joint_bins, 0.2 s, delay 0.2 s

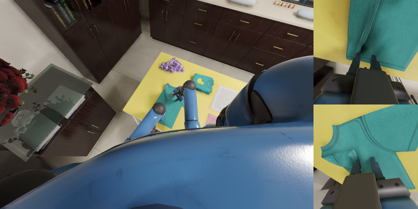R joints 20 -4 101 16 -90 53, 436 -282 853, 20 21 -96, -93 -28 -26, 32. L joints -55 6 91 -7 -94 10, 335 -96 848, 12 4 -99, -69 -72 -11, 32. Torso joints 760. Base. Camera 86 -19 1667, 38 -13 -91, -31 -95 0

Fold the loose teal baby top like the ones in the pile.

128 129 130 123 122 129 88 129 128 130 134 127 127 88 128 128 128 128
